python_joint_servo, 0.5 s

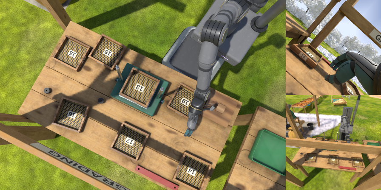R joints 9 52 28 105 5 -40 -20, 608 174 110, 46 20 -87, 86 15 49, 26, tips 12 21 105, 18 59 106, 3 59 105. Torso joints 527. Base. Camera 740 -37 1276, -13 -7 -99, -58 82 1
arm.servo_j([0.151, 0.913, 0.494, 1.830, 0.090, -0.690, -0.355])
arm.gripper.move(0.026)
arm.move_thumb(0.012, 0.021, 0.105)
arm.move_index(0.018, 0.059, 0.106)
arm.move_middle(0.003, 0.059, 0.105)
torso.move(0.527)
base.move(0.000, 0.000, 0.000)

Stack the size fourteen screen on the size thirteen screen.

arm.servo_j([-0.286, 1.237, 0.355, 1.159, 0.653, -0.557, -0.793])
arm.move_thumb(0.013, 0.021, 0.105)
